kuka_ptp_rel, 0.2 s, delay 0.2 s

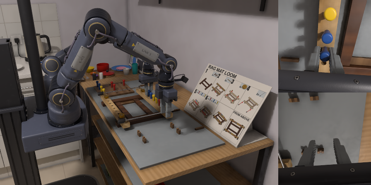R joints 17 24 -2 93 -22 58 -7, 459 -380 153, 0 0 -100, 0 -100 0, 35. L joints -7 64 25 67 -45 68 -47, 573 19 78, 0 0 -100, -100 1 0, 17. Torso joints 514. Base. Camera -33 -1215 645, 37 85 -38, 91 -41 -1

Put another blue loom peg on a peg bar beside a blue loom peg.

R: PTP_REL {A1 0.01, A2 -0.13, A3 0.00, A4 0.15, A5 -0.01, A6 -0.07, A7 0.00}
L: PTP_REL {A1 0.00, A2 -0.12, A3 -0.01, A4 0.21, A5 -0.01, A6 -0.09, A7 0.09}
L: GRIP(34.9)
